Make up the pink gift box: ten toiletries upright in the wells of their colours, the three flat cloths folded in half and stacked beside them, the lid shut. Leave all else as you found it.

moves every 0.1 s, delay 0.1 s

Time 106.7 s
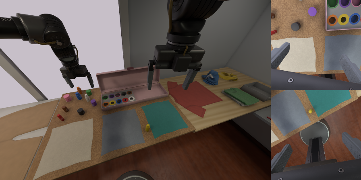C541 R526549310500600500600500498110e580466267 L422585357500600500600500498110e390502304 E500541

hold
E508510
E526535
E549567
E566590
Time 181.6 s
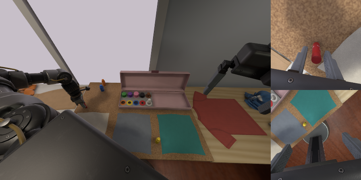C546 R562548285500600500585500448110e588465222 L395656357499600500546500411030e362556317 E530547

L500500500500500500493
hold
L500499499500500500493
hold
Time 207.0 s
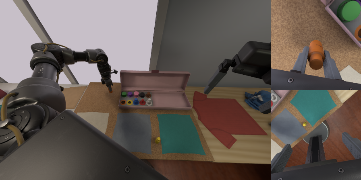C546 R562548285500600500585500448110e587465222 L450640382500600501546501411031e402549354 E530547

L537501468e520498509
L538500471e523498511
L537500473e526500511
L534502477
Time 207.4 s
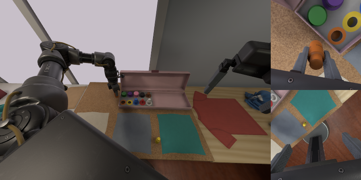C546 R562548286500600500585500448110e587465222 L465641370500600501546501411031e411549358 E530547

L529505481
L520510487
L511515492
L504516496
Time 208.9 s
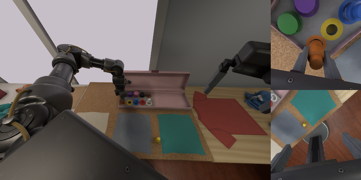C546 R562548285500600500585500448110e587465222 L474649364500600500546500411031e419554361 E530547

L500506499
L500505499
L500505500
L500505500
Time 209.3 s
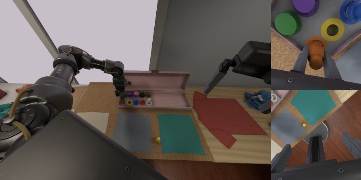C546 R562548285500600500585500448110e587465222 L474651364500600500546500411031e420556361 E530547

L500505500
L500505500
L500505500
L500505500
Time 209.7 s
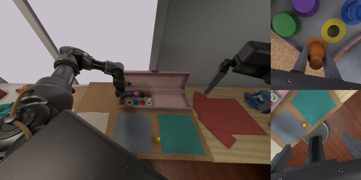C546 R562548285500600500585500448110e587465222 L474653364500600500546500411031e420557361 E530547

L500505500
L500504500
L500503499
hold
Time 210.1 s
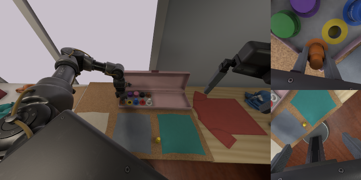C546 R562548285500600500585500448110e587465222 L474655364500600500546500411031e420558361 E530547

L500500500
L500500500
hold
hold
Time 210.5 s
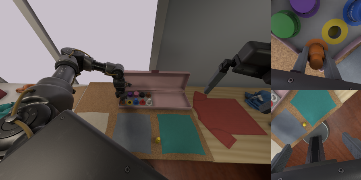C546 R562548285500600500585500448110e587465222 L474655364500600500546500411031e420558361 E530547

hold
hold
L500500500500500500510
L500500499500500500509
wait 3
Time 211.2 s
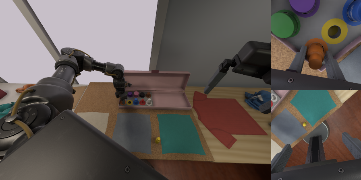C546 R562548285500600500585500448110e587465222 L474655364500600500546500411040e420558361 E530547

hold
L500493500
L500485500
L500475500
L501469499
L508468492500502500500e505475501
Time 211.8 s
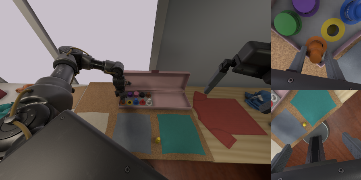C546 R562548285500600500585500448110e587465222 L474648364500600500546500411040e418553360 E530547

L515473482500504500500e516474503
L524483472500506500500e524482506
L529494465499507500503e532493507
L532499462499508500500e544491507
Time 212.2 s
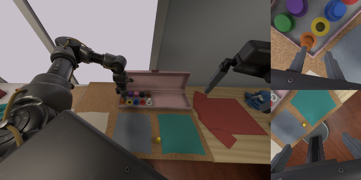C546 R562547285500600500585500448110e587464222 L480639355500600501541501409040e427546362 E530547

L532501462499508501500e549492506
L532499462500508500500e548495504
L532500461500508500500e549499502
L531500462500508500500
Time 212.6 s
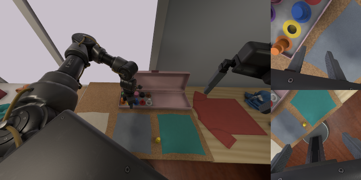C546 R562548285500600500585500448110e587465222 L493639339500600501530501405043e447544364 E530547

L531500462499508500500
L532500462499508500503
L532500462500508500500
L532499461500508499500
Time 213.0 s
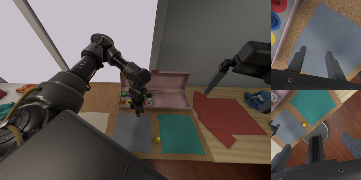C546 R562548285500600500585500448110e587465222 L506639324500600500519500402046e469545361 E530547

L532499461500508499500e552501483
L531500461499508500500e553493478
L531500462499508500500e553486474
L531499463500508500500e549490473
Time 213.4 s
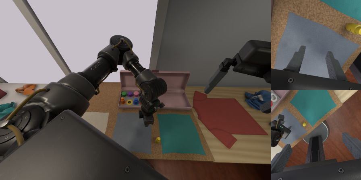C546 R562547285500600500585500448110e587464222 L518638308500600500508500400046e491542351 E530547

L531500462500508500503e546499471
L530504463500508500500e541506472
L527510468500507499500e534510475
L517521480e522520483
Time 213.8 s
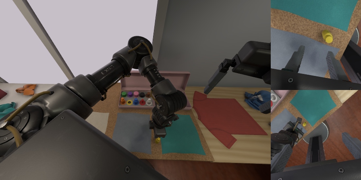C546 R562548285500600500585500448110e587465222 L530640293500600500497500400049e508544339 E530547

L507530492e511526492
L500531499
L499527501
L499521500
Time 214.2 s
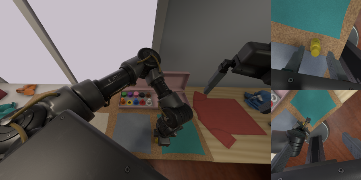C546 R562548285500600500585500448110e588465222 L533652289500600500495500400049e511555337 E530547

L500514500
L500507500500500500500
hold
hold
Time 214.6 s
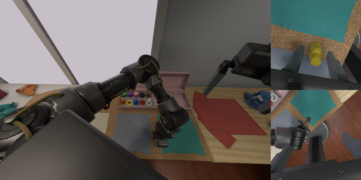C546 R562548285500600500585500448110e587465223 L533657289500600500495500400049e510558337 E530547

L500500500500500500493
hold
hold
L500500500500500500493
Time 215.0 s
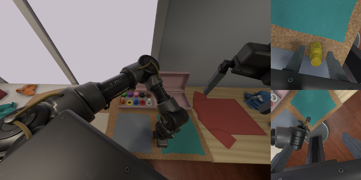C546 R562548285500600500585500448110e588465222 L533657289500600500495500400042e510558337 E530547

hold
L500500500500500500493
hold
L500500500500500500493
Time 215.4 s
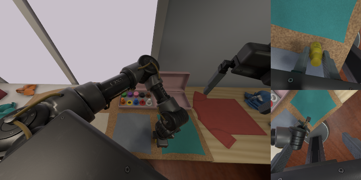C546 R562548285500600500585500448110e588465222 L533657289500600500495500400028e510558337 E530547

hold
L499500500500500500493
hold
hold
hold
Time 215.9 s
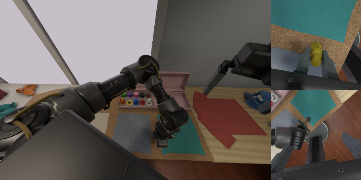C546 R562548285500600500585500448110e588465222 L533657289500600500495500400024e510558337 E530547

hold
L500493500
L500485500
L500475500
L498469501
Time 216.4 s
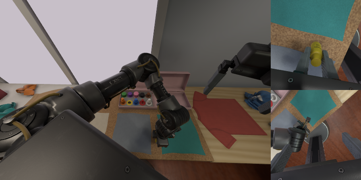C546 R562548285500600500585500448110e587465222 L533651289500600500495500400024e510554337 E530547

L489469510500498500500
L479475520500496500500e475476520
L470485530499494500500e464482526
L466494535499492500500
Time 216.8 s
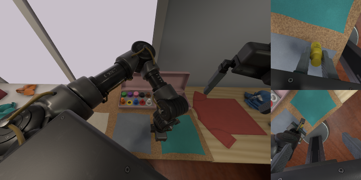C546 R562548286500600500585500448110e587465222 L526641296501600500500500400024e501544345 E530547

L465499537500491501500
L465501537500491501500
L465500537500491500500
L464500537500491500500
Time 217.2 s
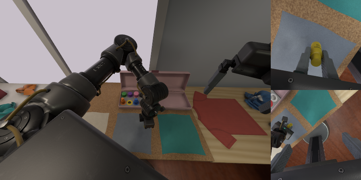C546 R562548285500600500585500448110e587465222 L512641311500600499512499401024e481543356 E530547

L464500537501492500500
L464500537501492501500e444496514
L466500539500491500500e443494509
L469500540500491500500e443496506
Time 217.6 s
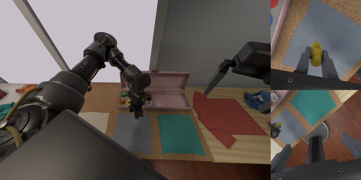C546 R562548285500600500585500448110e588465222 L498641327500600499524499403024e458542363 E530547

L474500543500491500500
L479500546500491501500
L485500548501491501500
L490500548501492500500
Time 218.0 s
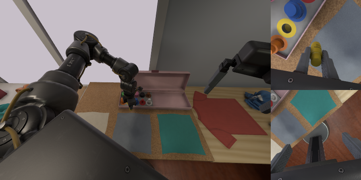C546 R562547285500600500585500448110e588465222 L490640346500600499536499407024e440542363 E530547

L493501544501492500500
L495503539500493500500
L497510527500495500500e500504500
L499516516
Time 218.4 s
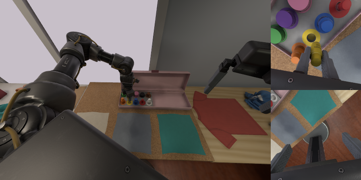C546 R562548285500600500585500448110e587465222 L487642361500600499545499411024e435543363 E530547

L500517506
L500513502501500500500
L500507500
hold
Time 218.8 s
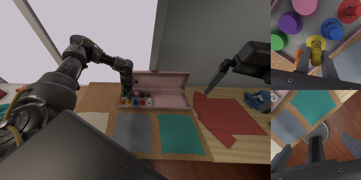C546 R562548285500600500585500448110e587465222 L487648363500600500545500411024e436546363 E530547

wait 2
L500500499
L500501499
L500503499
L501504499
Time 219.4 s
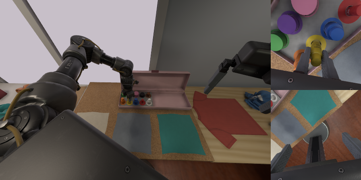C546 R562548285500600500585500448110e587465222 L487648363500600500545500411024e436547364 E530547

L500505499
L500505500
L500505500
L500505500
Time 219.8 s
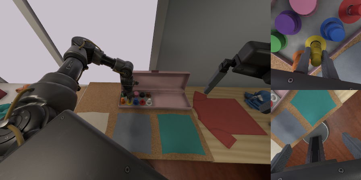C546 R562548285500600500585500448110e587465222 L487650363500600500545500411024e436548364 E530547

L500505500
L500505500
L501505499
L500505499
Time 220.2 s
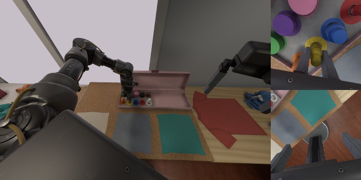C546 R562548285500600500585500448110e587465222 L487653363500600500545500411024e437550364 E530547

L500505500
L500505500
L500505500
L500504500
